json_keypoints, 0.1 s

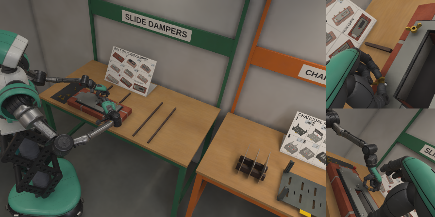R 461 -141 225, -1 65 -76, 0 76 65, 96, tips 15 -8 124, 21 102 125, 4 103 125, -13 103 121, -27 98 105. L 550 158 66, 9 0 -100, -100 0 -9, 2, tips 18 -34 106, 18 -58 108, 7 -44 68, -10 -42 60, -22 -40 54. Base. Camera 120 -1430 1397, 39 64 -66, 88 -46 8
{"right": {"points": [461.9, -218.9, 316.1, 460.5, -185.2, 187.2, 460.5, -97.1, 262.2], "thumb": [15.2, -8.1, 124.2], "index": [20.8, 102.3, 125.3], "middle": [4.4, 102.9, 125.2], "ring": [-12.5, 103.0, 121.2], "little": [-27.2, 98.3, 105.4]}, "left": {"points": [539.2, 158.1, 185.3, 538.7, 157.9, 64.8, 560.5, 157.9, 66.7], "thumb": [17.5, -33.8, 106.2], "index": [18.3, -57.8, 107.8], "middle": [6.7, -43.5, 67.7], "ring": [-9.7, -41.8, 59.9], "little": [-21.7, -40.0, 54.4]}, "base": [0.0, 0.0, 0.000]}

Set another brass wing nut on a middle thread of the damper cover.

{"right": {"points": [462.1, -219.1, 316.0, 460.6, -185.4, 187.1, 460.7, -97.1, 262.3], "thumb": [15.2, -8.2, 124.1], "middle": [4.4, 103.5, 125.2], "ring": [-12.5, 103.7, 122.0], "little": [-28.0, 101.5, 103.3]}, "left": {"points": [548.6, 157.7, 181.4, 539.4, 157.7, 61.3, 559.4, 157.7, 61.4], "thumb": [17.9, -35.9, 105.2], "index": [18.3, -54.7, 106.0], "middle": [6.6, -43.6, 67.9], "little": [-21.4, -40.0, 54.5]}, "base": [0.1, -0.2, 0.000]}
